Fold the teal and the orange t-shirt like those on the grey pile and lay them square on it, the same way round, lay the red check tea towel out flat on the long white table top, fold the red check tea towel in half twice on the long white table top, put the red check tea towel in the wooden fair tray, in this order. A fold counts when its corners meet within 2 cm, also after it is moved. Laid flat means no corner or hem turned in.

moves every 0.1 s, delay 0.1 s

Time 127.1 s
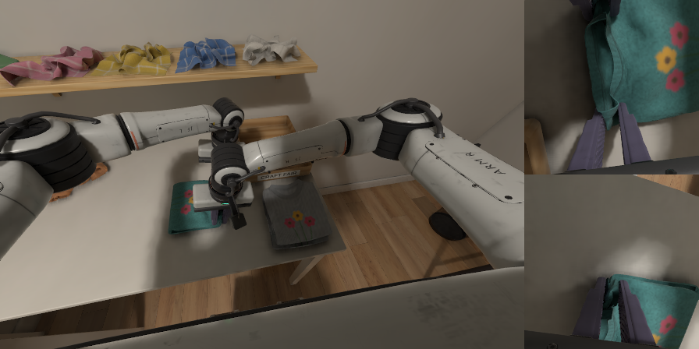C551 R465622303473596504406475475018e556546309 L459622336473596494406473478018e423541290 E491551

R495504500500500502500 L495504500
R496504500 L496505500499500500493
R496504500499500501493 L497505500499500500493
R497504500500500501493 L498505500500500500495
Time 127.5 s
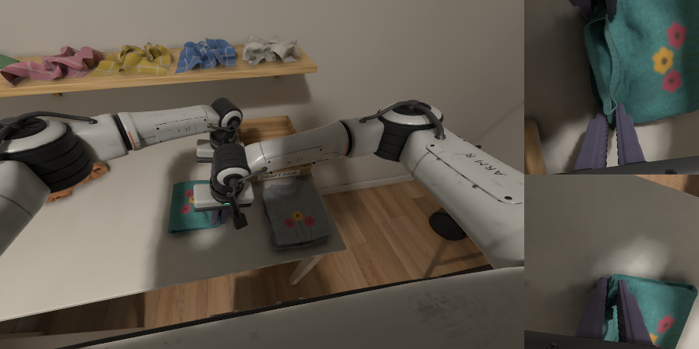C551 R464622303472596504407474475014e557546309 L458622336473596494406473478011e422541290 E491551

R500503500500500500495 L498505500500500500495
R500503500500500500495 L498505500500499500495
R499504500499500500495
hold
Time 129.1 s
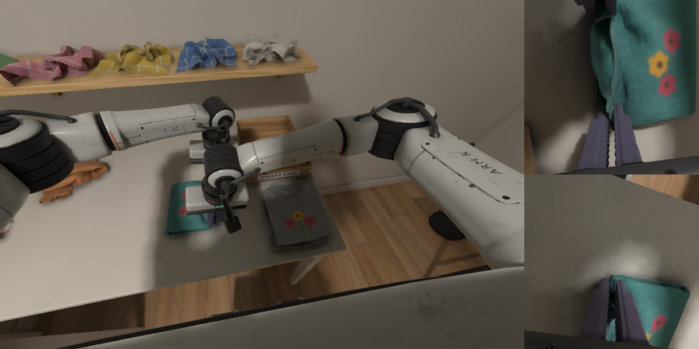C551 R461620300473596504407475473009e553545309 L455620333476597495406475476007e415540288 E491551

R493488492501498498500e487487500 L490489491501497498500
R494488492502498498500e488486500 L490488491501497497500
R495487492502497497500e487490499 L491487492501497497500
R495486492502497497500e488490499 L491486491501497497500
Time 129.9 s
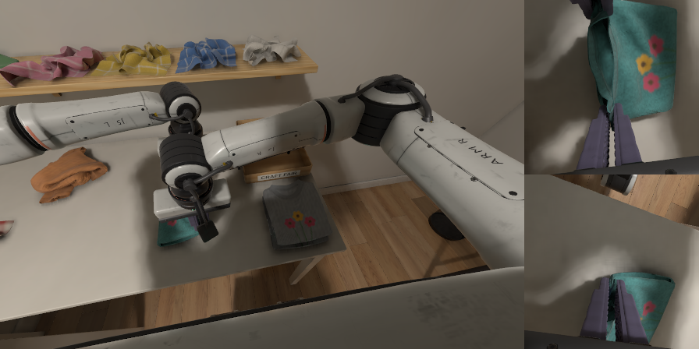C551 R457609293480598507408484465009e542536308 L446609325484599498407485467007e398534280 E491551

R501480497502494497500 L492480492501494497500
R502478497502493496500 L492478492501493497500
R503475497501492496500 L492476492501492497500
R503474497501492497500 L492475493502491497500
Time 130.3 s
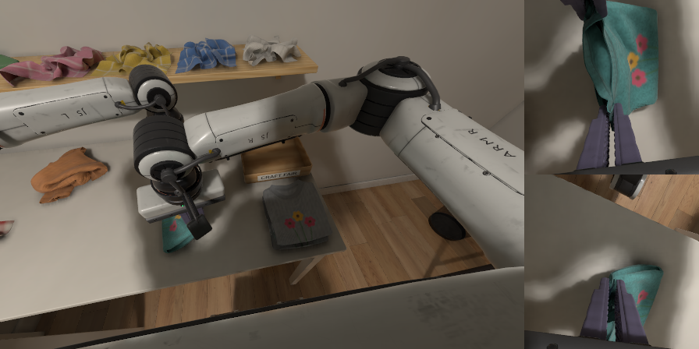C551 R457600291484598509410490457009e539530308 L443600322489599499410490458007e391531276 E491551

R503475498502492497500 L493475493502491497500
R503476498502492496500 L493475492501491497500
R503477498502492496500 L495477492501491497500
R504480497502491497500 L498480493502491497500
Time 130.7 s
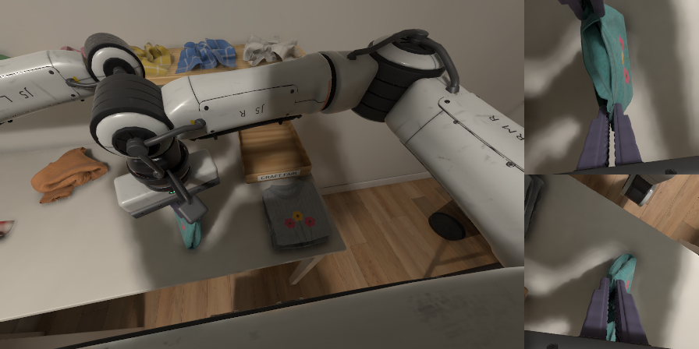C551 R459589291488599510416495446009e538523307 L439589318494600501416496446007e385527270 E491551

R505483497501490498500 L501484494501490498500
R508487498501488498500 L504487493500489498500
R513489499500487498500 L508488493500489499500e501490499
R519489500500486499500 L512489491500488499500
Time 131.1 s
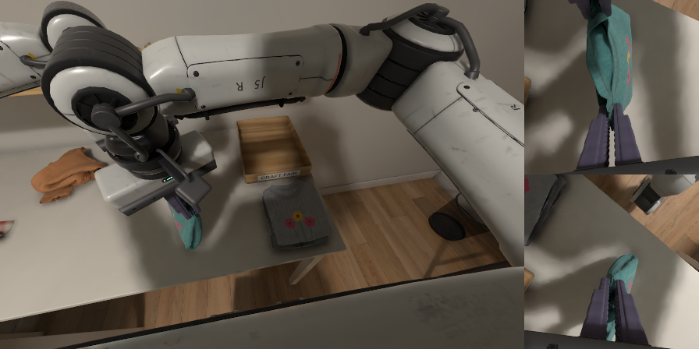C551 R461581289490599510425500434009e539519306 L440581315498600502425500434007e383524267 E491551

R524489502500486500500 L516490490499487500500
R529491504499486500500 L519491489499487500500
R532492505499486499500 L522491490499487499500
R534492505499486499500 L524492489499488499500
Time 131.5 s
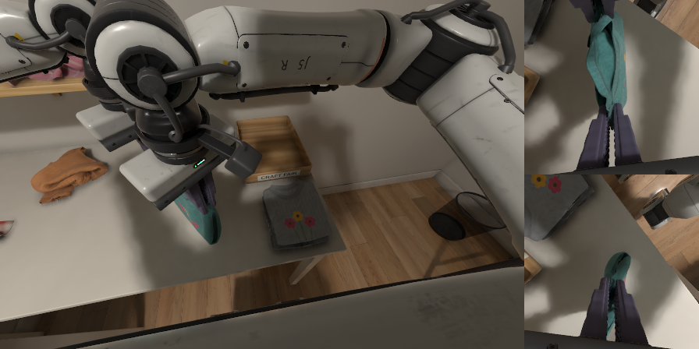C551 R471577290489599508441500420009e550518308 L446577311498600502439500421007e385520269 E491551

R536493504500486499500 L525493488500488499500
R537494505500486499500 L526494488500487499500
R536495504500486499500 L526495489499487499500
R535497504499486499500 L526497489499488499500
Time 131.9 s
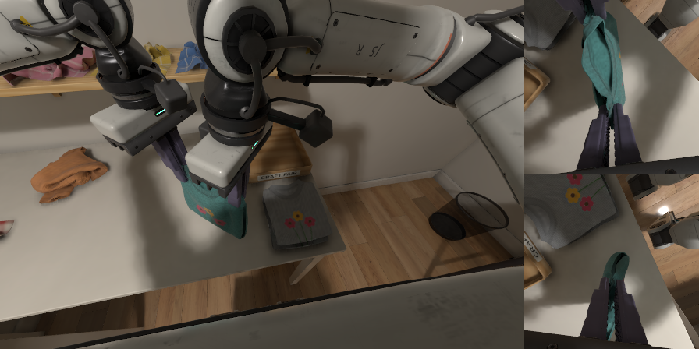C551 R487573292488599506459500409009e566520308 L457573306499600501455501411007e391517273 E491551

R533498503499487499500 L525498489499489500500
R531499502499489499500 L524499488499490500500
R529500501499490499500 L524500489499491499500
R528501500499491499500 L525500489499492499500
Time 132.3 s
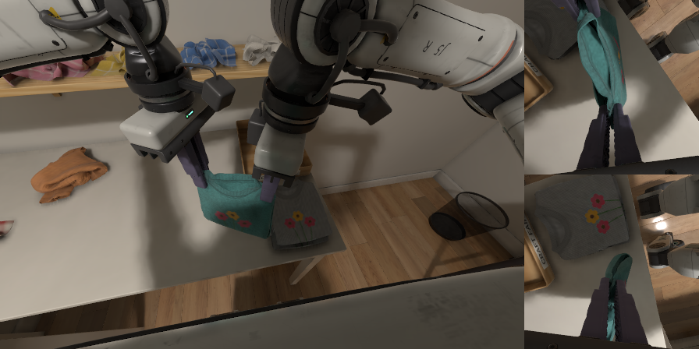C551 R501572294488599502477500403008e581523305 L468572301499600500470500405007e398514277 E491551

R528500500499491499500 L525500490499493499500
R528500500499492498500 L525500490499493499500
R527500499499492498500 L526500490499493499500
R527501499499492499500 L525501490499494499500
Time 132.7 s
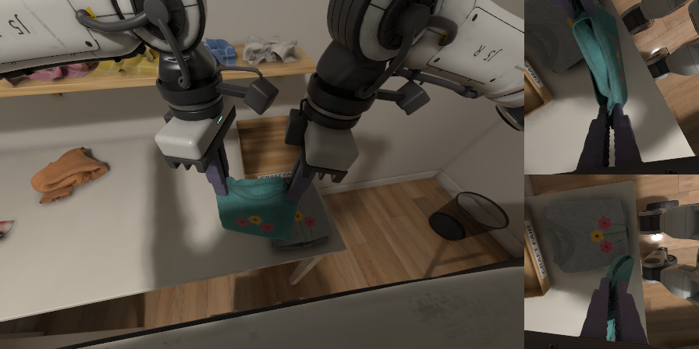C551 R513572294489599500490499400008e593526301 L479572296501600498481499402007e405512281 E491551

R526501499499493499500 L525501491499494499500
R525501499499493499500 L525501491498494499500
R524501499499493499500 L524500491499495500500e522484502
R523501498498493499500 L524501491499495500500e523464493
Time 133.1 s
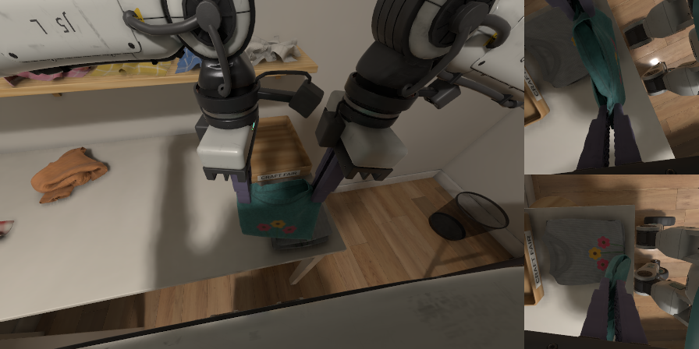C551 R525573293490599497502497400008e603529295 L490573292502600497491497401007e415510284 E491551

R521500498499494499500 L523501492499495499500e524456486
R520501498499495499500 L521501493499495499500e524462485
R519501498499495499500 L520500493499495499500e524470486
R518501498499495499500 L519501494500496499500e523476488
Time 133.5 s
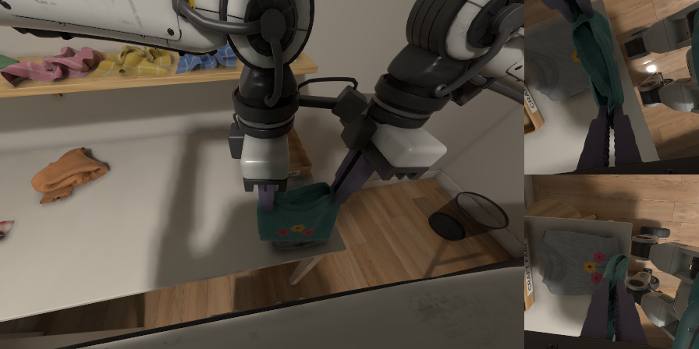C551 R534573293491599495511496401008e611531289 L500574289503600495498496400007e425495280 E491551

R516501499500495499500 L517501494500496499500e521481489
R514501499500496500500 L514501495e518486491
R508501499 L508500497499498500500e511492495
R503500500 L503500499
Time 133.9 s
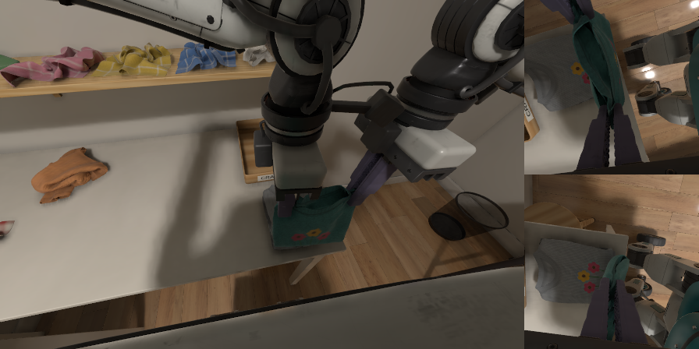C551 R541574292492599494518495402008e616532283 L508574286504600495503495400007e435486275 E491551

hold
hold
hold
hold
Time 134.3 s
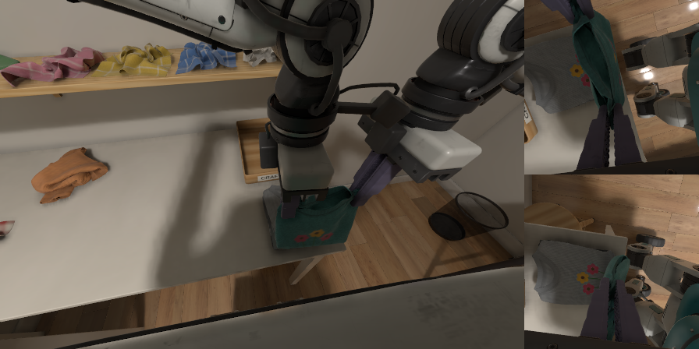C551 R542574292492599493518495402008e617532282 L509574286504600494504494400007e436486275 E491551

hold
hold
hold
hold
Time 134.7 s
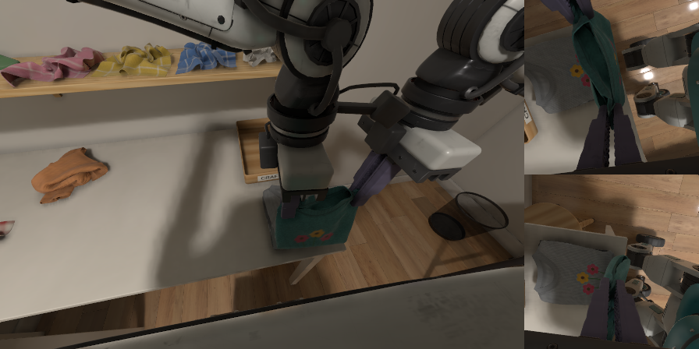C551 R542574292492599493518495402008e617532282 L509574286504600495504494400007e436486275 E491551

hold
hold
hold
hold
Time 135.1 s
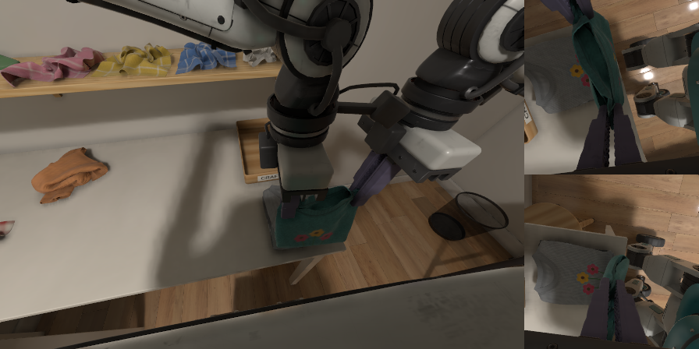C551 R542574292492599493518495402008e617532282 L509574286504600495504494400007e436486275 E491551

R500503500 L500502500
R500505500 L500505500e503497497
R500507501499499500500 L500507500500499500500e505495495
R500507501 L500507501e505496496
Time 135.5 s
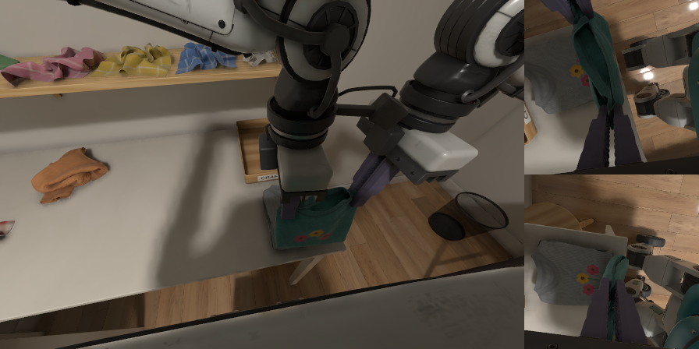C551 R542575292492599493518495402008e617532282 L509575286504600494504494400007e436485274 E491551

R499508501 L500508502499499500500e504498498
R499509502499500500500 L499508502e504499499
R500509503 L499509503499499500500e503501502
R500509504498500499500 L499510504498499500500
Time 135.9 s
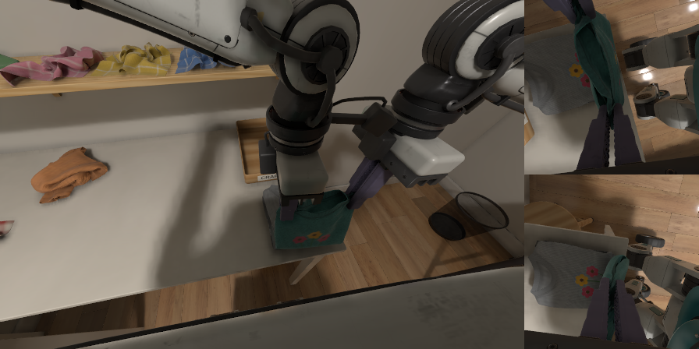C551 R542578292492599492519493402008e617534282 L509578286504600494505493400007e438484273 E491551

R499509509498500499500 L498510509498499500500
R497510513497499499500 L498509513497498500500
R497510517497499500500 L497509517497498500500
R497510519497500500500 L496510519497499499500
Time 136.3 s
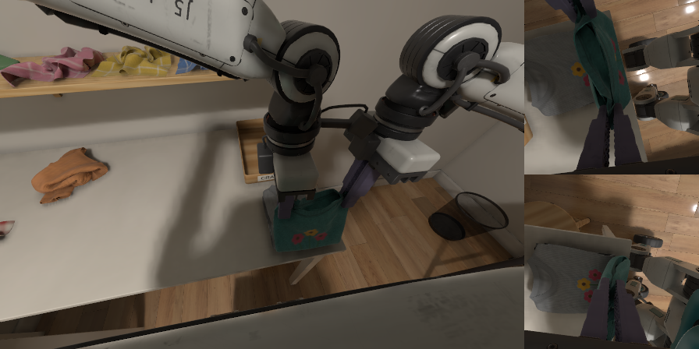C551 R541583296493599488519490402008e615536284 L508583290504599490507490401007e439488276 E491551

R497511519497500499500 L496512519497498499500
R496512518497499499500 L496513518497498500500
R496514517497499499500 L497514517497498500500
R497516517497500500500e492503507 L497515517497498500500
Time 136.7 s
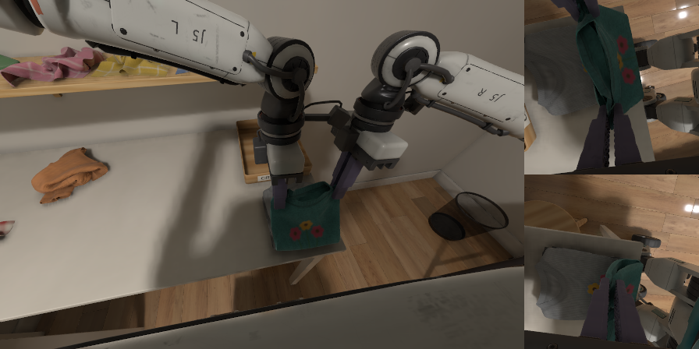C551 R540588304494598483519484403008e611539288 L506588298505599485509485402007e439494281 E491551

R497517517497500500500 L497516517496498499500
R498516516497500499500 L497517516497498499500
R497516514497499499500 L497517514497498500500
R497515513498499500500 L498515513497498500500
